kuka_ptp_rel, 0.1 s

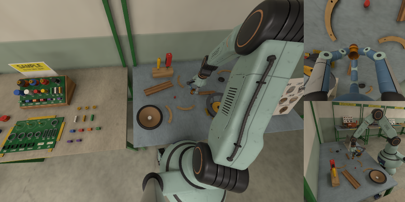R joints 20 35 107 2 34 -6, 453 -164 113, 0 0 -100, 96 -27 0, 25, tips 0 -22 146, 16 9 147, -18 10 146. Torso joints 317. Base. Camera 34 204 751, 48 -5 -87, -10 -99 0

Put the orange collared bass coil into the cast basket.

PTP_REL {A1 1.98, A2 -2.19, A3 0.99, A4 0.16, A5 1.25, A6 -2.08}
GRIP(9.7)
